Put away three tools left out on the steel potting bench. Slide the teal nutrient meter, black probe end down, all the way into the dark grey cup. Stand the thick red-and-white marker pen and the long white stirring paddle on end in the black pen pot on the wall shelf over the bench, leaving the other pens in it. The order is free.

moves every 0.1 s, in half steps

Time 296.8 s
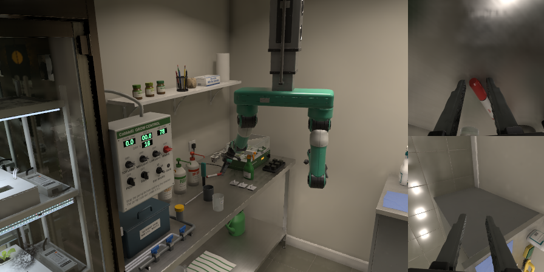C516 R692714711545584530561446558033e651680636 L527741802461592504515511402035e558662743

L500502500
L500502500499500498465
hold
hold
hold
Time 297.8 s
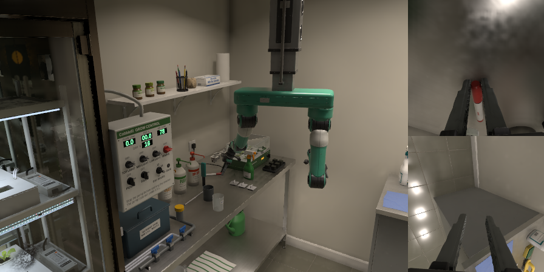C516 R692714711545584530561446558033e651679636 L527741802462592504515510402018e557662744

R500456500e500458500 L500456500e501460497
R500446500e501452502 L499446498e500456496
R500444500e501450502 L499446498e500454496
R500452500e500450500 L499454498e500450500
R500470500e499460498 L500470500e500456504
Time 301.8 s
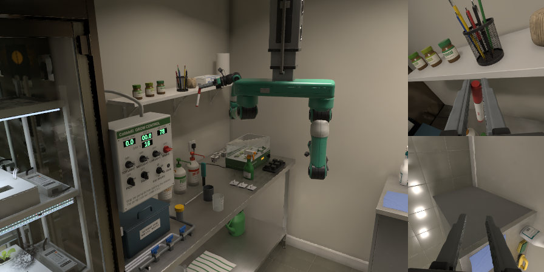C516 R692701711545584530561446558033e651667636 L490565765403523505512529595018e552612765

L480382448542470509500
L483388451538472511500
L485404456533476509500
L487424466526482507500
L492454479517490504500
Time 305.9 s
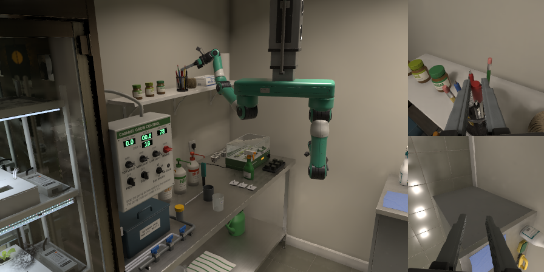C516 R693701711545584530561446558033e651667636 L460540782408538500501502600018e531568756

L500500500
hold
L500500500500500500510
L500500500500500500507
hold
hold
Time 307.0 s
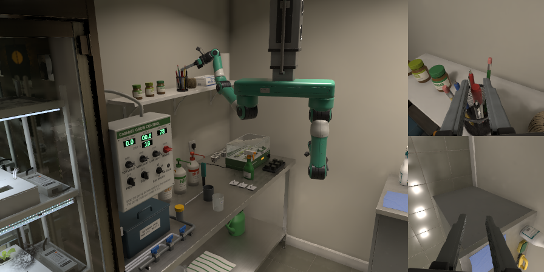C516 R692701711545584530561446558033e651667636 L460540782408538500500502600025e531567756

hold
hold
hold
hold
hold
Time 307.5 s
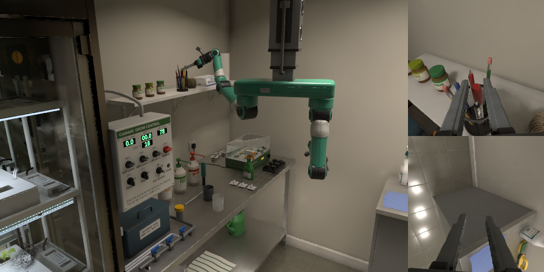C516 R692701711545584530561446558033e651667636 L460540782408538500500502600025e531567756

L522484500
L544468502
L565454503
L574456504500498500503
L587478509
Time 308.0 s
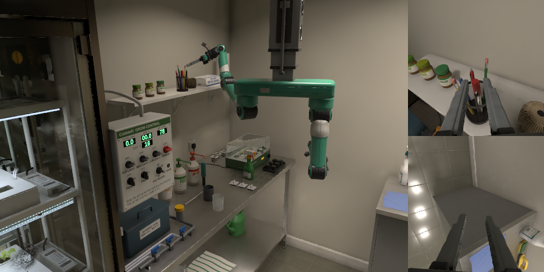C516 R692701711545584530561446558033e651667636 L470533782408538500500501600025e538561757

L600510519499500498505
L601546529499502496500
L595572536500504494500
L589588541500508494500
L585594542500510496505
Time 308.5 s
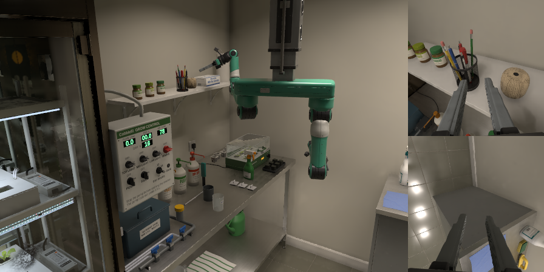C516 R692701711545584530561446558033e651667636 L493544790409541503504501600035e553571764

L581598544501514497500
L579598544499516498500
L577600545499518498500
L577600543499520498505
L577602539499520498500
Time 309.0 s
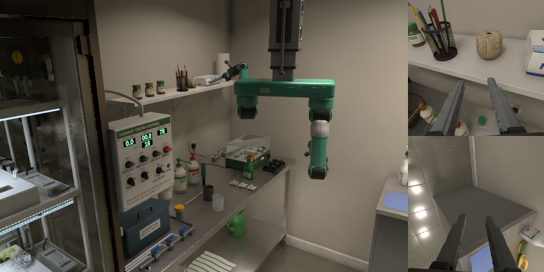C516 R693701711545584530561446558033e651667636 L511566799410541515518501598040e566593768

L578602536497520499500
L577602533497520499500
L578604530497520497504
L578604525497522497500
L579606521494522496503
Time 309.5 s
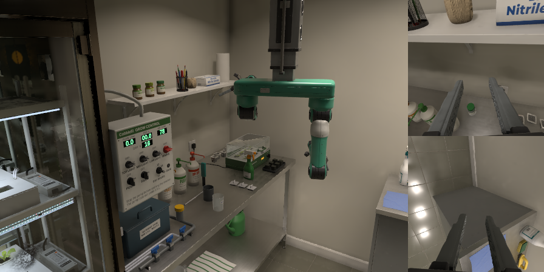C516 R693701711545584530561446558033e651667636 L528589806414543529533503594047e577614764

L577606517494522496500
L577608517493524494500
L577608515493524494500
L578608513493526492505
L579608510492526490500
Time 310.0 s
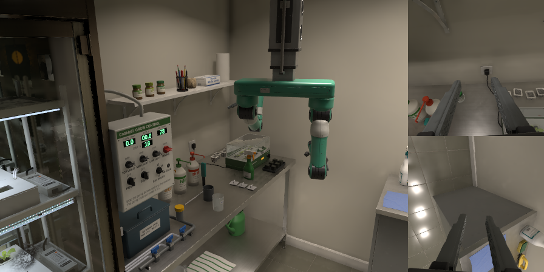C516 R693701711545584530561446558033e651667636 L546614810423548542551506586052e584632754

L579610510492528490500
L580610508491528488500
L580610508491530488505
L581610505491530487500
L581610505491532487500
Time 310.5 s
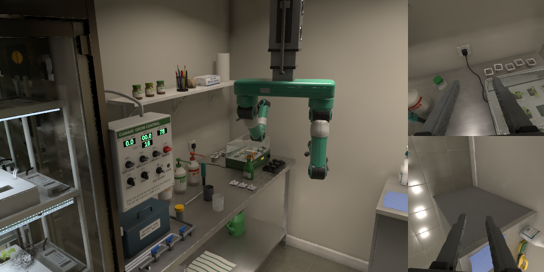C516 R693701711545584530561446558033e651667636 L564638812438557554569506572057e586645742

L581610503492532486500
L581610503493532488504
L575604501496530489500
L571596501496530491500
L560582500499526492500
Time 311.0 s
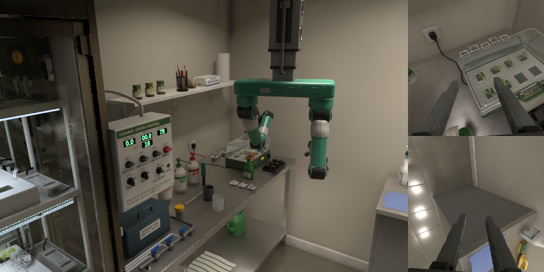C516 R693701711545584530561446558033e651667636 L579660812455563564583503556061e584655730

L549566500500522494500
L530540499
L515518499501506497500
hold
hold
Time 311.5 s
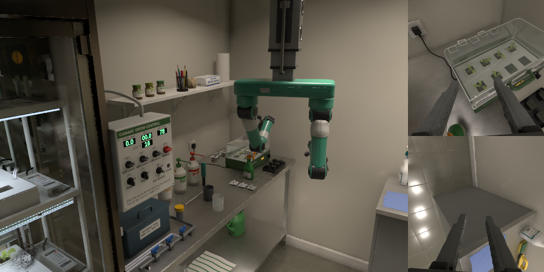C516 R692701711545584530561446558033e651667636 L586669812463564568588500547061e583658725

hold
B500500501
B498500507
B493499519
B488499533
B484498546
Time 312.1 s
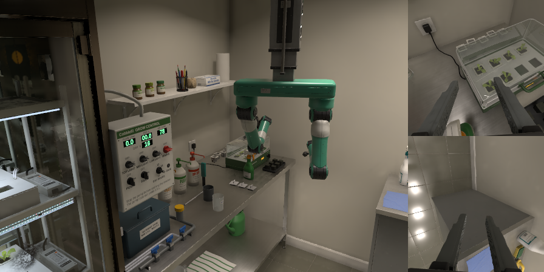C516 R689701713543584533557446562033e653667636 L576669807459564565585500553061e580658722

B480498556
L500500500 B477497565
B475497572
B474496576
B474496576
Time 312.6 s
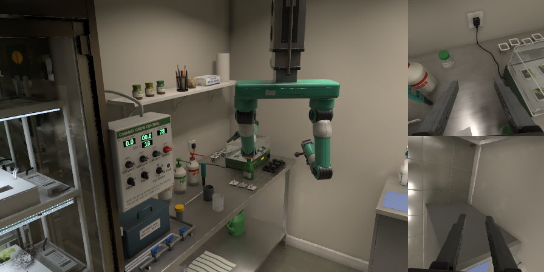C516 R674701719533584543539446575033e658667636 L541668781444564553568500573061e567658701

B474496574
B476497570
B478497564
B481497555
B485498544
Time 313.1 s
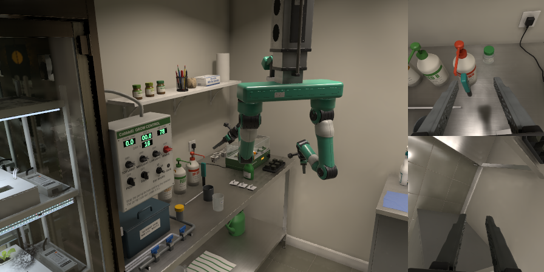C516 R660701721522584550520446582033e664667637 L515669750433564538549500587061e559659677

B489499531
B494500517
hold
hold
hold
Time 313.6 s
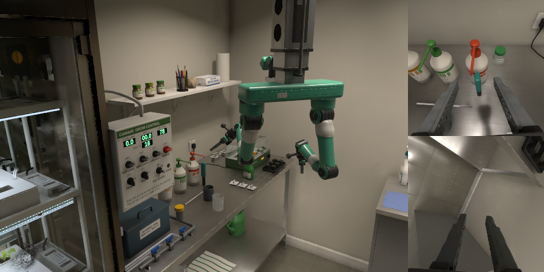C516 R657701722520584551517446582033e666667637 L511668744431564535545500589061e559658671

hold
hold
L488526507
L473556515500502500500
L457586521
L449600524500502500497
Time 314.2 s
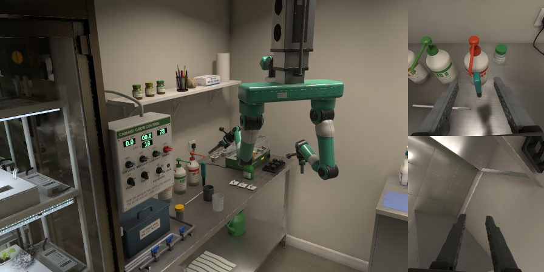C516 R657701722520584551517446583033e666667637 L508676746431564535546500589061e557659670

L448608526
L450606526499502498500
L454594524
L457580521
L460568520502502499500
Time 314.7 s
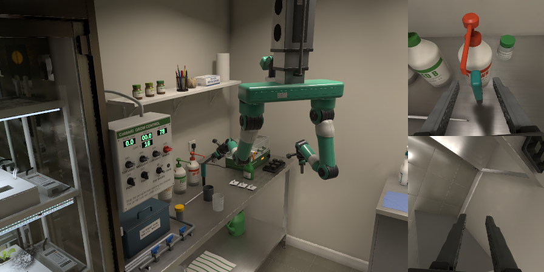C516 R657701722520584551517446582033e666667637 L496698752432564535546501589058e552658672

L464558518
L472544515
L481530512
L491518505
hold
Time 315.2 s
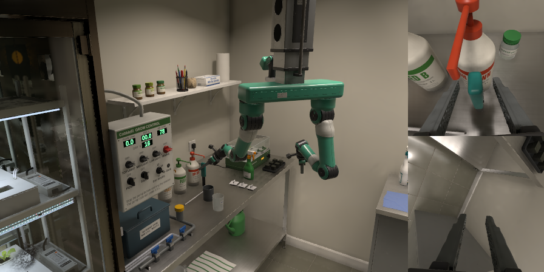C516 R657701722520584551517446582033e666667637 L491708755432564536547500588058e549654676

hold
L500500500500500500460
L500500500500500500460
L500500500500500500460
L500500500500500500460
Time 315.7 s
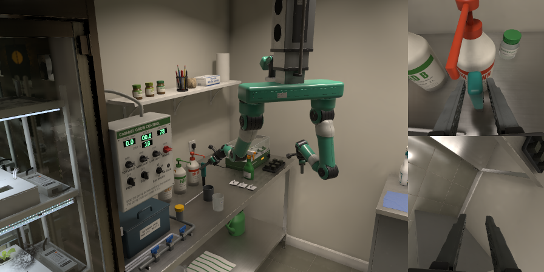C516 R657701722520584551517446583033e666667637 L491708755432564536547500588029e549654676

L500500500500500500471
hold
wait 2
L515478490
L533456479
L557440463502500499500
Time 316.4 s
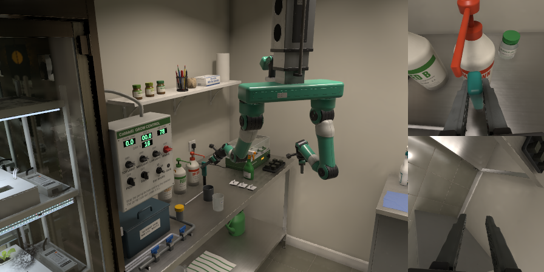C516 R657701722520584551517446583033e666667637 L493705753432564536547500588020e551656673

L571436451502498499500
L568434433504490499500
L552434418504482499500
L515432406504474500500
L485428401503468503500
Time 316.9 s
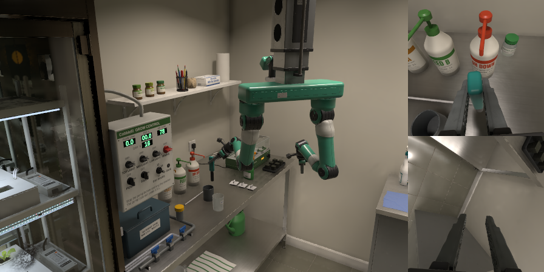C516 R657701722520584551517446583033e666667637 L505692741431564533541497591020e557664661

L470426396501466504500
L472430393503466503500
L478450393499468503500
L481474396496472501500
L486502409491476499500
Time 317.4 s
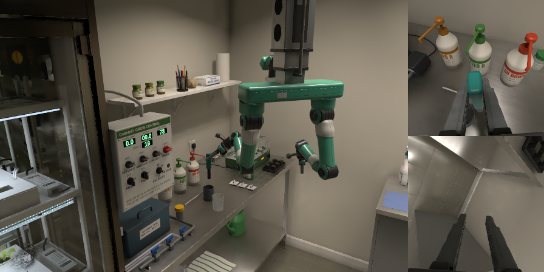C516 R657701722520584551517446583033e666667637 L500677715424563516517496598020e557666654

L489520427492482497500
L494520457
L497512482497494499500
L500502496
hold
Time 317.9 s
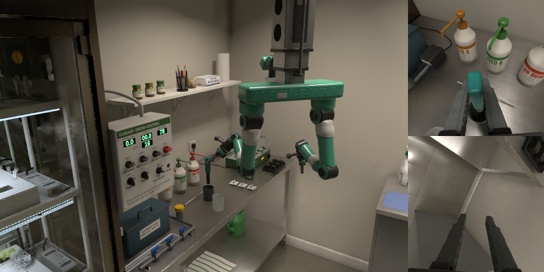C516 R657701722520584551517446583033e666667637 L499680706424564507508500600020e558667650

hold
L499524498
L499550498
L501574497
L502582499500502500500
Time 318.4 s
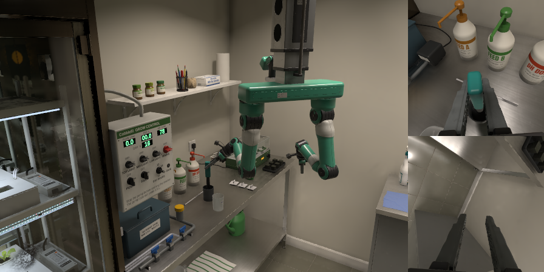C516 R657701722520584551517446583033e666667637 L499687705424564506508500600020e558668647

L502582499
L500574500
L500560500
L500548500
L500534500
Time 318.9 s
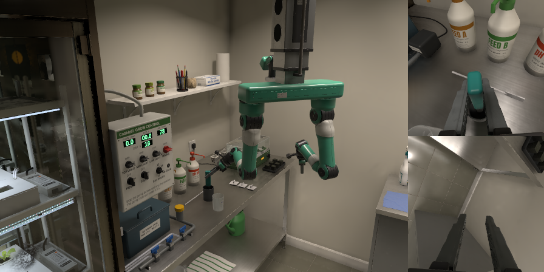C516 R657701722520584551517446583033e666667637 L499704705424564507509500600020e559669643

L500522500
L500512500
hold
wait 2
L500502500500500500540
hold
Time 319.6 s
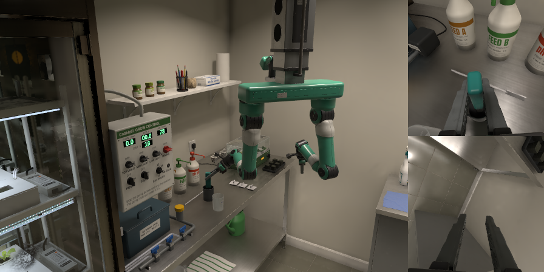C516 R657701722520584551517446583033e666667637 L499706705424564507509500600020e559669643

hold
hold
hold
hold
hold
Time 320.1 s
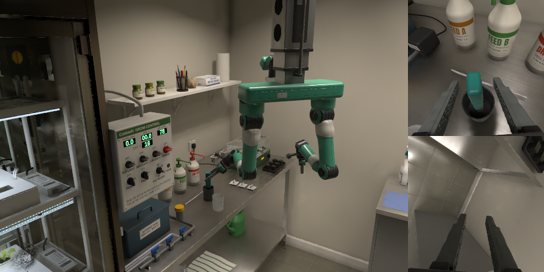C516 R657701722520584551517446583033e666667637 L499706705424564507509500600060e559669643

hold
hold
hold
hold
hold
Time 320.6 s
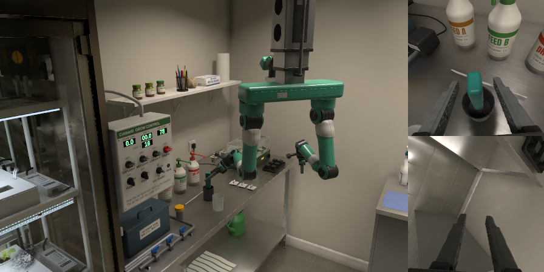C516 R657701722520584551517446583033e666667637 L499706705424564507509500600060e559669643

hold
hold
hold
hold
hold
hold
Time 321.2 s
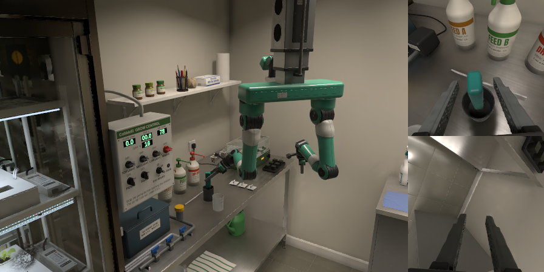C516 R657701722520584551517446583033e666667637 L499706705424564507509500600060e559669643

hold
L517478500
L533454498
L552428497
L558414495503500501500
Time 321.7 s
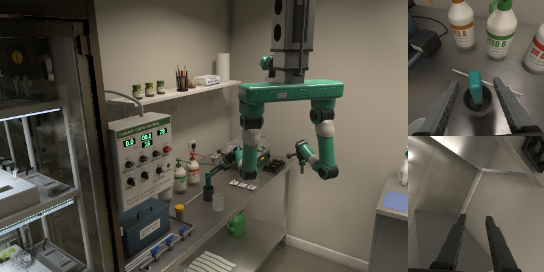C516 R657701722520584551517446583033e666667637 L504699705424564507509500600060e560669642

L553408499509500501500
L540410504518498502500
L517420511526498501500
L498434518530500501500
L491458514523500500500
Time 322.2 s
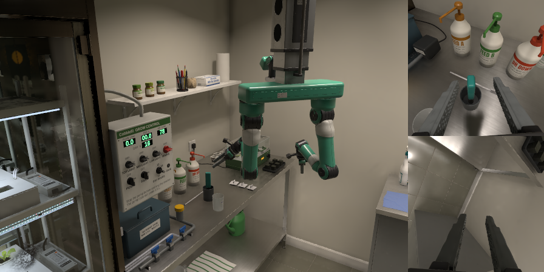C516 R657701722520584551517446583033e666667637 L511681706423562516509486599060e561669643

hold
hold
hold
hold
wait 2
B500501503
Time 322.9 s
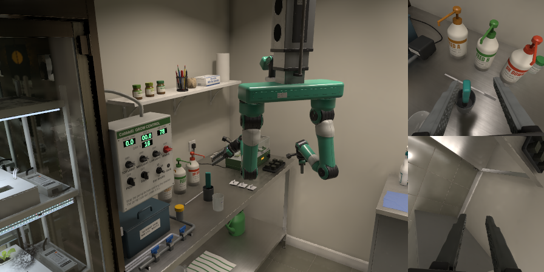C516 R657701722520584551517446583033e666667637 L510678707423561519509480598060e561669643

B501502509
B502503517
B502504524
B503505531
B503507537
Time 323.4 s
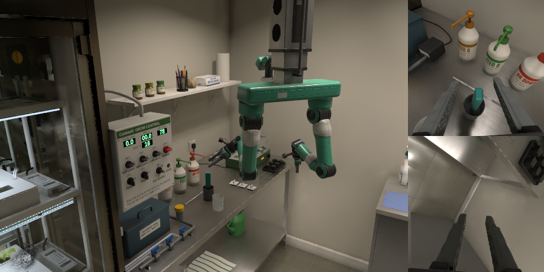C516 R648701726516584552510446584033e664667642 L503678699422561513501480598060e559669640

B504508543
B504509549
B505510555
B505511560
B505512565
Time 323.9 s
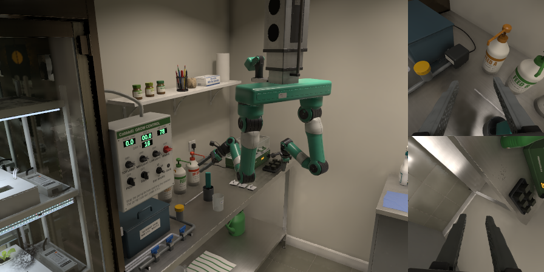C516 R628701732506584554495446584033e658667653 L490678681421561499484480597060e555669632

B505513569
B506514573
B506515577
B506515580
B506515582
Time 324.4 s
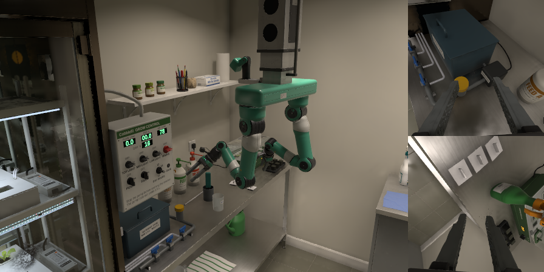C516 R592701734490584554470446579033e646667666 L475678643425561475455480587060e552669618

B507515584
B507516585
B507516586
B506516586
B506516585
